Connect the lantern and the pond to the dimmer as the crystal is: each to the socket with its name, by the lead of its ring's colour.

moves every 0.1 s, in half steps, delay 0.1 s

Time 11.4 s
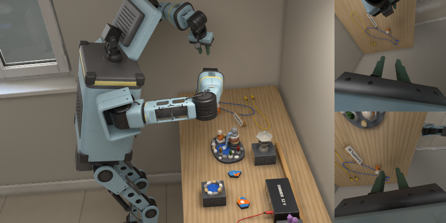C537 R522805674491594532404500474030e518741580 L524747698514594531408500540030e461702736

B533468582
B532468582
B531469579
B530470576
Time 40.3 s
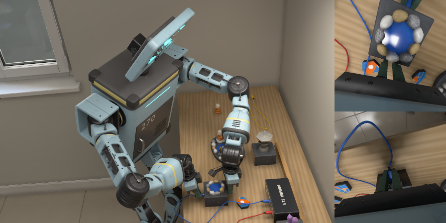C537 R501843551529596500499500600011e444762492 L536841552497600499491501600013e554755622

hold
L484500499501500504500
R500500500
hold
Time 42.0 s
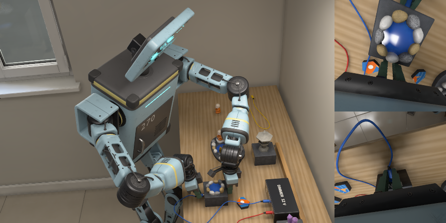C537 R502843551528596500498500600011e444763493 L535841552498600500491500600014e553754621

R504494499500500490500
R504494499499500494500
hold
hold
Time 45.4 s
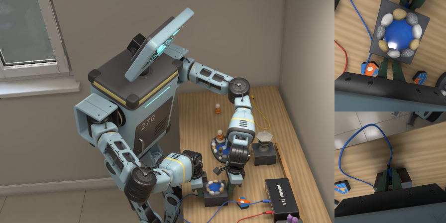C537 R503842551513599500498500600011e451759495 L536841552483599498491500600014e555758625

L500500500
hold
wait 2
R500502500500500500519 L500500500500500500516
hold
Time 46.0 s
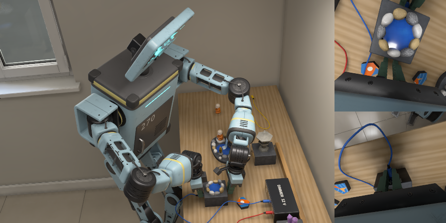C537 R503842551514599500498500600011e450759495 L536842552483599498491500600015e555759625

hold
hold
R502496500 L500496500500500500520
R500486500 L502482500
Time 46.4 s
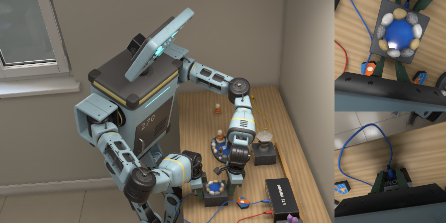C537 R503842551514599500498500600030e450759495 L536841552483599498491500600036e555759625

R496470501 L504462501500500500538
R494450499 L509438506e514456511
R494432499 L513418514501500496531
R496420499e492448489 L518408527502502491500
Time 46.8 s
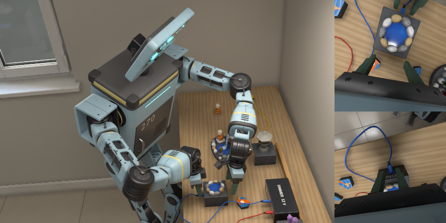C537 R502834551514599500498500600030e449756494 L537831553484599498491500600085e556754626

R498414500500500498500e492444491 L520406539502502487500
R500410500e490444492 L526408552501502484500
R500410500501500496500e486448492 L530412561500504482500
R504414499500500492500 L536416568502504479500
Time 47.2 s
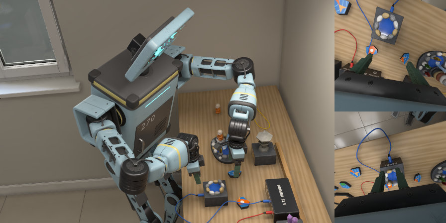C537 R502816551516599500499500600030e447745492 L542811562494600499492501600095e561739635

R504428497500500488500 L539424576502502477500
R501460496500500488500 L542434581503502475500
R502490498500500490500 L545438585503504473500e505450578
R502502498501500494500 L550442588503504473500e500452584
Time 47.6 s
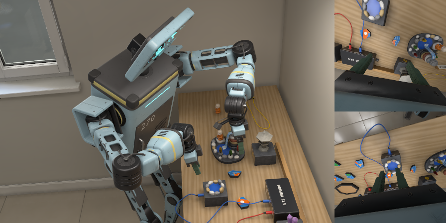C537 R503803550524597500499500600030e443737490 L550795579511599500495501600095e564726650

R500502500 L550446590502504471500e497460588
L550448590501504471500e494472593
L552454588501504473500e489480590
L551476576502502479500
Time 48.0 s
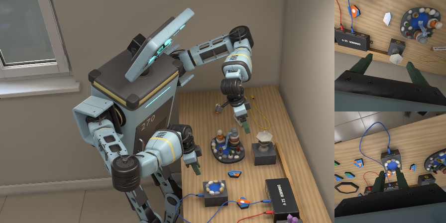C537 R503804550526597501499500600030e442738490 L561783598532595500498501600095e563718669

L550508558502502487500
L545548532
L539564511502500498500
L529560501
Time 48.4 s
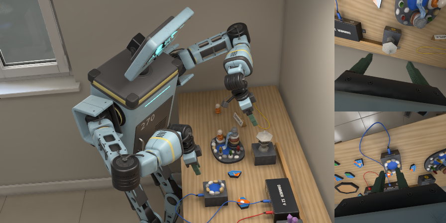C537 R503804551526597500499500600030e442738490 L571788609539592500499500600095e563720683

L518542499
L510522500
L504510499
hold
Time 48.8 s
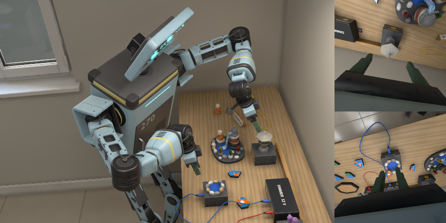C537 R503804550526597500499500600030e442737490 L575795609540592501499500600095e564725683

hold
L500500500
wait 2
L504512499e501498496
L511526496
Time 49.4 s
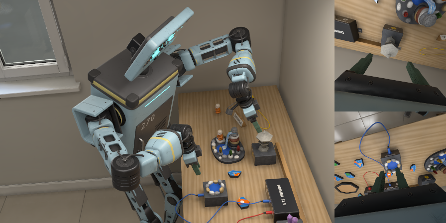C537 R503804550526597500499500600030e442738490 L575796609540592501499500600095e564726683

L517540495
L523546493498502500500
L522554496
L522552500
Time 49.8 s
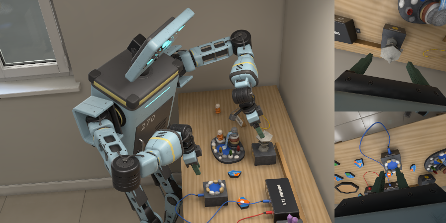C537 R503804550526597500499500600030e442738490 L579805608539592500500500600095e565729681

L520548500e504518489
L518544499
L516536499
L512528500
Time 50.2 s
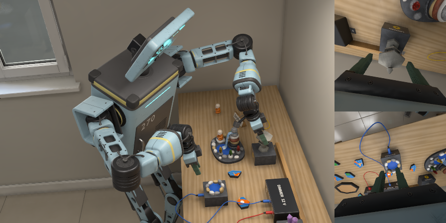C537 R503804550526597500499500600030e442738490 L583815608539592500500500600095e566733679

hold
L500504500
hold
hold
L500500500500500500460
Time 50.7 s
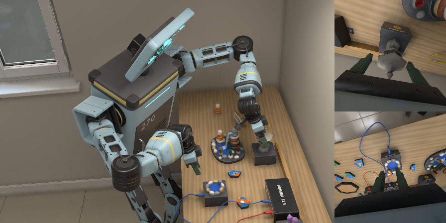C537 R503804550526597500499500600030e442738490 L584818608540592500500500600095e566735678

L500500500500500500460
L500500500500500500460
L500500500500500500460
L500500498500500500460
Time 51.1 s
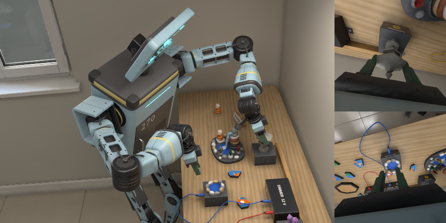C537 R503804550526597500499500600030e442738490 L584818608540592500500500600067e566735678

L500500498500500500490
L501492496500500500490
L502480491500500500490
L510474476
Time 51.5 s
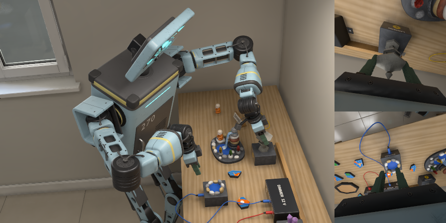C537 R503804550526597500499500600030e442738490 L584818608539592500500500600067e566735678

L519472453500498498500
L520484447
L511492463e501498463
L503500485e500500482
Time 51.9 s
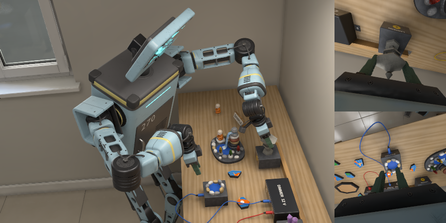C537 R503804550526597500499500600030e442738490 L588816599539592501499500600067e567735671

L501502496e500500490
L498504500e500506492
Le500498498
L498494500
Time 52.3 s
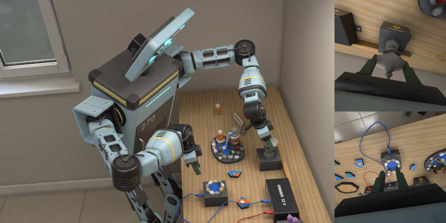C537 R503803551526597500499500600030e442738490 L589818598540592501499500600067e567736669

hold
hold
L500504500500500500528
hold
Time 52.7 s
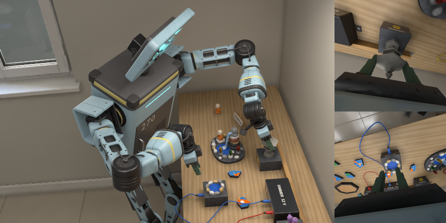C537 R503804550526597500499500600030e442738490 L589818598540592500499500600067e567736669

hold
hold
hold
hold
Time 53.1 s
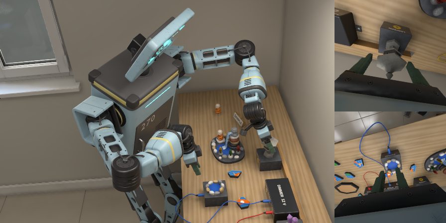C537 R503804550526597500499500600030e442738490 L589818598540592500499500600095e567736669

L496494501
L492480500
L484462501e497476507
L476444501e495468507
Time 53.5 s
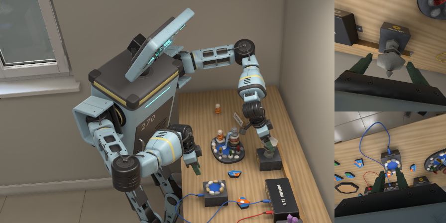C537 R503804550526597500499500600030e442738490 L587815598540592500499500600095e567735669

L469432500e494464511
L469428500e492462514
L474440501
L482458501
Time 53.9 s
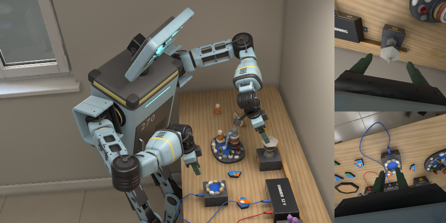C537 R503804550526597500499500600030e442738490 L581801598540592500499500600095e566728672

L490478502
L496486499
hold
hold
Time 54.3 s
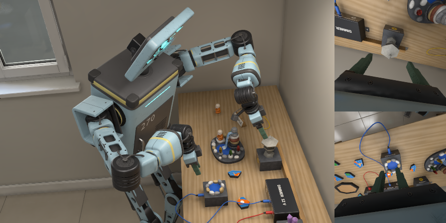C537 R503804550526597500499500600030e442738490 L579796598539592500499500600095e565725672

hold
R501496484500502500500 L500496492500498500496
R499490464 L498494480500494500487
R498480439500504500500 L497490462500488500500
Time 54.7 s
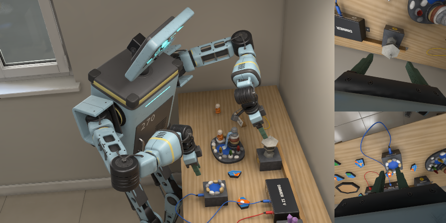C537 R503803548526597500499500600030e441738489 L579796597539592501498500600084e565725672

R498474419500506500500 L496486450502482498487
R498470405500506500500 L496482436502478498500
R497470401500506500500 L494480430500476498487e487488413
R497470399500508500500e437488488 L494480426500476498500e480488410
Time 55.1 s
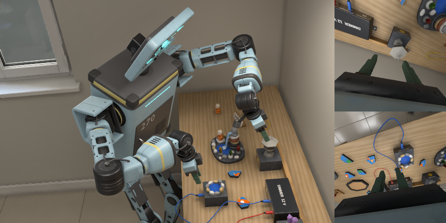C537 R502798530526597499503500600030e429736485 L578793585540591507484500599062e565724659

R496468397500508500500e444488493 L493478424500474498487
R499468398500506498500e450490495 L493478424500474500500
R499470400500506500500 L494480426502476500491
R497470403500506500500 L495482434502478498500
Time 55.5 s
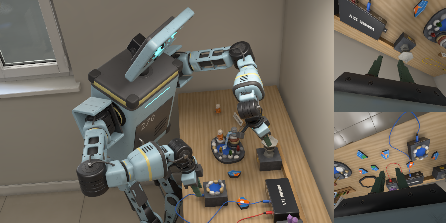C537 R502791508526597498508500600030e416734483 L577788569538591515465500594036e560722640

R497472411498506500500 L495484444500482498496
R499478433498506500500 L496490460500486498500
R500486457 L497492474500492498500
R500494480 L500496488500496500500
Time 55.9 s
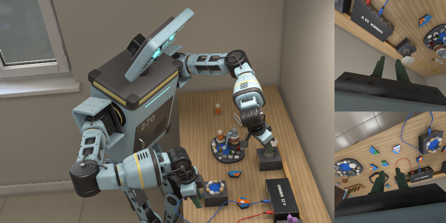C537 R501786492525597497512500599030e411734483 L576785558537591520454500589030e554724625

hold
R500500500
R500500500
hold
B501501505
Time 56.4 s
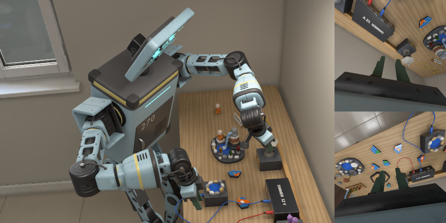C537 R501785490525597497513500599030e411734483 L576785558537591520453500588030e552724623

B501502514
B502503524
B503504534
B504505543
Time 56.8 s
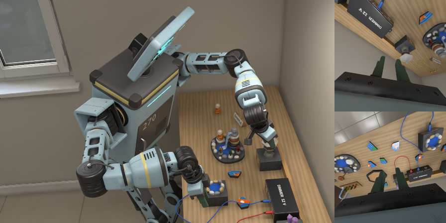C537 R509785493526597498508500600030e417734482 L580785565536591522448500586030e553724628

B504506551
B505508558
B506509565
B506509571
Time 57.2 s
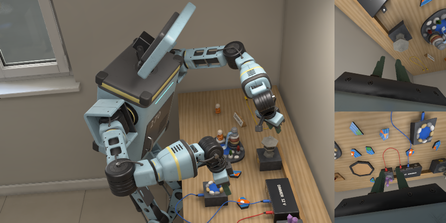C537 R531785507525597502492500600030e440734482 L591785589532591527435500576030e554724645

B506509575
B506510579
B506511581
B507511582
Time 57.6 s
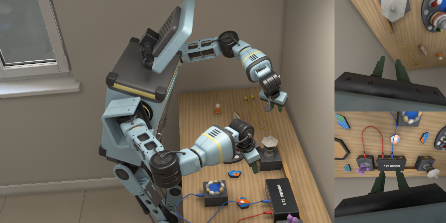C537 R560785533524597508469500595030e476734487 L599785626525591534420500560030e550724672

B507511581
B506510579
B506510577
B506509572
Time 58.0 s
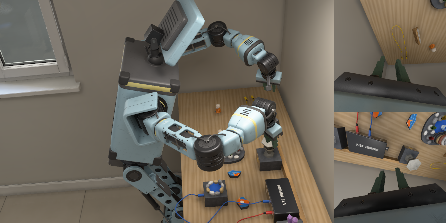C537 R582786567522597513447500585030e512734502 L598785667516591539408500539030e540724700

B505508567
B505508560
B505507553
B504506546
